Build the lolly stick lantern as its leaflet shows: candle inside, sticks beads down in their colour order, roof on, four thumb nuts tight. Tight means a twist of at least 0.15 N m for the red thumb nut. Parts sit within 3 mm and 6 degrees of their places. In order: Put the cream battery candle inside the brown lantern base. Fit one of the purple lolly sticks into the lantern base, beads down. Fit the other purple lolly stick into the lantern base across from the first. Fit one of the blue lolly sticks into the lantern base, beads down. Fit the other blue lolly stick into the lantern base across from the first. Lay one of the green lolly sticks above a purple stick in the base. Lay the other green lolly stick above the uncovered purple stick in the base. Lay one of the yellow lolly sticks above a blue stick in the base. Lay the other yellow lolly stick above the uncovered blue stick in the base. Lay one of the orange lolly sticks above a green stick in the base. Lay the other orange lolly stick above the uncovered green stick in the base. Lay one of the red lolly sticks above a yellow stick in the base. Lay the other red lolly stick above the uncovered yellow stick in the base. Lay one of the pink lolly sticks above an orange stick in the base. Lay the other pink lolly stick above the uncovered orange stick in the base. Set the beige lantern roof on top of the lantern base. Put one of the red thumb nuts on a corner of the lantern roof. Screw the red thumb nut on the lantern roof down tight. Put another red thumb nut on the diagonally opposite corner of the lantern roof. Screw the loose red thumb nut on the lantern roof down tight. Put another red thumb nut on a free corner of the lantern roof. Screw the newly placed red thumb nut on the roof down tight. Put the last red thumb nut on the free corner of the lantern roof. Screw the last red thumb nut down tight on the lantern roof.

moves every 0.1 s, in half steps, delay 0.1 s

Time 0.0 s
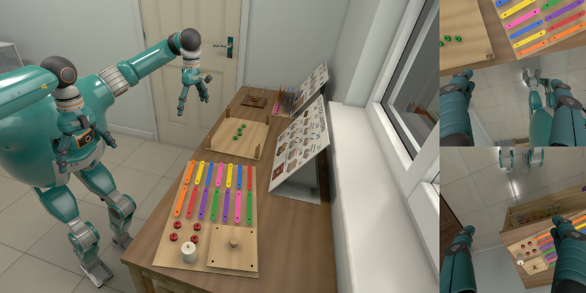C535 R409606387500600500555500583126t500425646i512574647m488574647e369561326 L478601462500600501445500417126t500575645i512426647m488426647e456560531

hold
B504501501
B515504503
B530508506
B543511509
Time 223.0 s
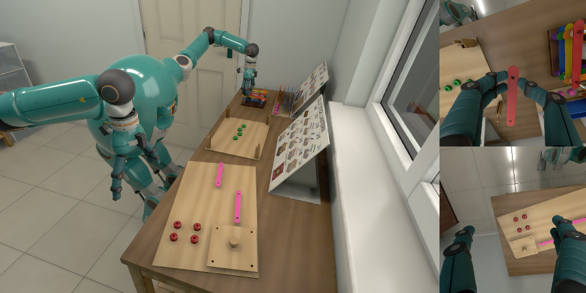C535 R450606367500600500537500593126t500425646i512574647m488574647e379568376 L546634580500600500559500581013t500516645i512485646m488485646e487567625

L527500605502482500500
L525500605502482498500
L524502606500482498500
L524502606500482500500
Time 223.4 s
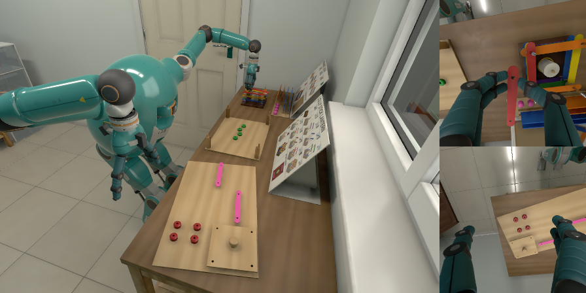C535 R450606367500600500537500593126t500425646i512574647m488574647e379568376 L552634603500600500548500588013t500516645i512485646m488485646e482565626

L523500604502482500500
L524500600502482498500e514514501
L517500579500486498500
L513500551500492500500
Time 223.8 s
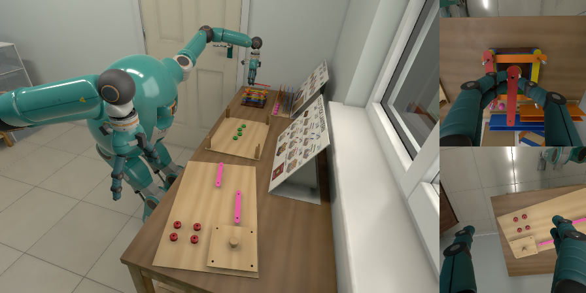C535 R450606367500600500537500593126t500425646i512574647m488574647e379568376 L557634624500600500537500593013t500516645i512485646m488485646e483566626

L505502527502496500500
hold
hold
hold
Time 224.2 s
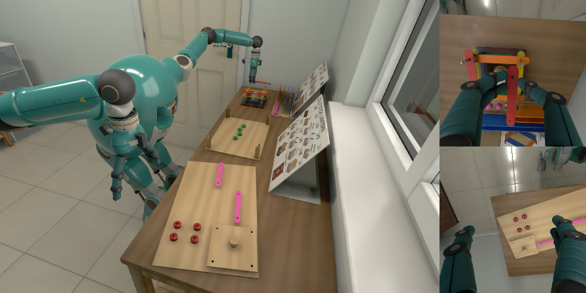C535 R450606367500600500537500593126t500425646i512574647m488574647e379568376 L559635634500600499532501595013t500516645i512485646m488485646e485567625

hold
L496500509
L494500521
L491500525
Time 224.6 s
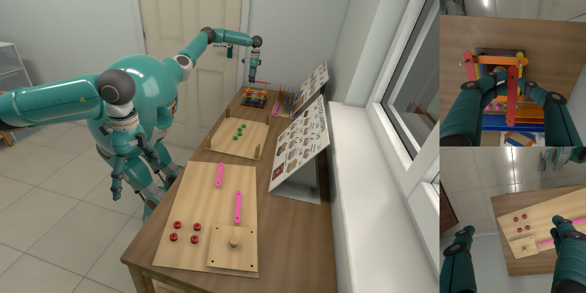C535 R450606367500600500537500593126t500425646i512574647m488574647e379568376 L558634635500600500532500595013t500516645i512485646m488485646e485567626

L492500521500502500500
L495502515
L497504507
L500508502
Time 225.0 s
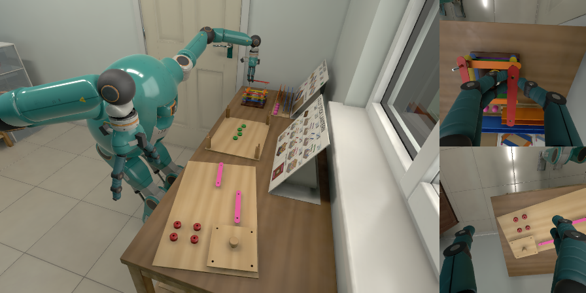C535 R450606367500600500537500593126t500425646i512574647m488574647e379568376 L557635639500600500532500595013t500516645i512485646m488485646e484567626

L500510500
L500512498
L500512498
L500508500
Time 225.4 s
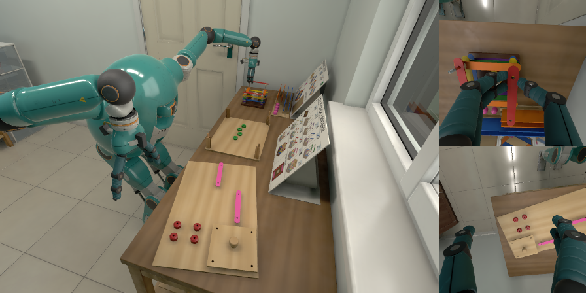C535 R450606367500600500537500593126t500425646i512574647m488574647e379568376 L557637639500600500532500595013t500516645i512485646m488485646e484567626

L500504500
hold
hold
L502512500
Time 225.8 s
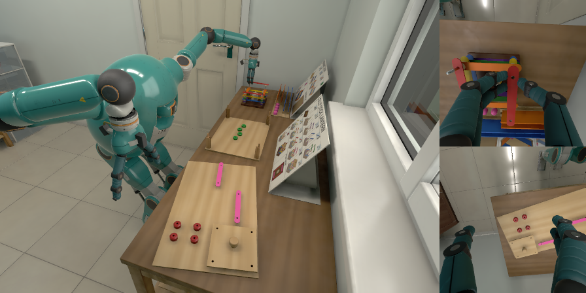C535 R450606367500600500537500593126t500425646i512574647m488574647e379568376 L557638639500600500532500595013t500516645i512485646m488485646e484567626

L502524500
L500532500
L500534500t500494498i500505499m500505498
L500526500t500498500i500502500m500502500
